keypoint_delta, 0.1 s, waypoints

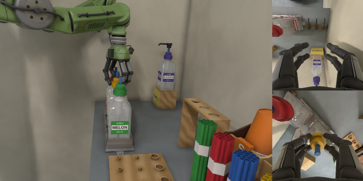R -65 196 813, 0 100 0, 81 0 -58, 31, tips 19 -23 146, 18 24 146, -18 23 146, -18 -22 147. L -93 98 1114, 20 98 3, -16 0 99, 48, tips 18 32 146, 18 -32 146, -18 -32 146, -18 32 147. Base. Camera 1156, 1 27 96, 100 -5 0

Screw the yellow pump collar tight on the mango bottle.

R500500501523500498477500501t500510496i500484494m500485494r500515494 L500501500500499495499499504t500500500i500500500m500500500r500500500 B500500500
